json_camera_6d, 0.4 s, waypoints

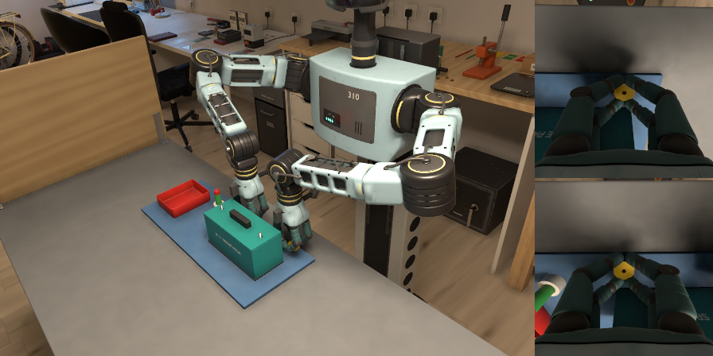R -44 104 1198, 8 84 53, 64 37 -68, 1, tips 19 -8 131, 19 9 131, -19 8 131, -19 -7 131. L 64 161 1080, 9 84 54, 64 37 -68, 0, tips 19 8 130, 19 -8 131, -19 -8 131, -19 8 130. Base. Camera 753, -8 -84 -53
{"right": {"position": [-0.044, 0.104, 1.198], "rotation": [0.766, -0.396, 0.507, 0.638, 0.365, -0.678], "gripper": 0.001, "thumb": [0.019, -0.008, 0.131], "index": [0.019, 0.009, 0.131], "middle": [-0.019, 0.008, 0.131], "ring": [-0.019, -0.007, 0.131]}, "left": {"position": [0.064, 0.161, 1.080], "rotation": [0.766, -0.401, 0.502, 0.637, 0.370, -0.677], "gripper": 0.000, "thumb": [0.019, 0.008, 0.130], "index": [0.019, -0.008, 0.131], "middle": [-0.019, -0.008, 0.131], "ring": [-0.019, 0.008, 0.130]}, "base": [0.000, 0.000, 0.000]}

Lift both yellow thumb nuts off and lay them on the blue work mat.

{"right": {"position": [-0.044, 0.104, 1.198], "rotation": [0.765, -0.397, 0.507, 0.638, 0.366, -0.677], "gripper": 0.001, "thumb": [0.019, -0.009, 0.131], "index": [0.019, 0.008, 0.131], "middle": [-0.019, 0.008, 0.130], "ring": [-0.019, -0.008, 0.130]}, "left": {"position": [0.065, 0.167, 1.084], "rotation": [0.765, -0.400, 0.504, 0.638, 0.370, -0.675], "gripper": 0.000, "thumb": [0.019, 0.007, 0.130], "index": [0.019, -0.006, 0.129], "middle": [-0.019, -0.006, 0.129], "ring": [-0.019, 0.006, 0.129]}, "base": [0.000, 0.000, 0.000]}
